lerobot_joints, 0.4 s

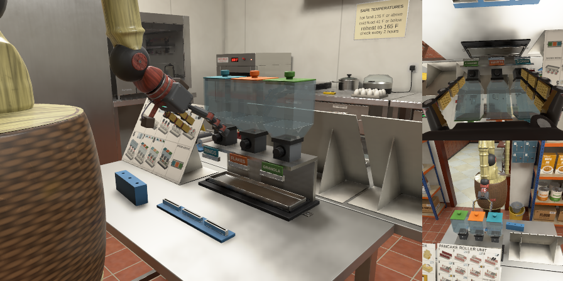R joints 16 -7 68 113 -1 -44 0, 500 -129 250, 73 -20 -65, 26 97 -1, 132. Torso joints 393. Base. Camera -208 -598 435, 81 53 -24, 54 -84 -2
{"j1.pos": 15.7, "j2.pos": -7.1, "j3.pos": 68.1, "j4.pos": 112.9, "j5.pos": -0.6, "j6.pos": -43.6, "j7.pos": -0.4, "grip.pos": 100, "t1.pos": 392.7, "forward.pos": 0.0, "left.pos": 0.0, "turn_left.pos": 0.0}

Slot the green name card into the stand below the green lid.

{"done": true}
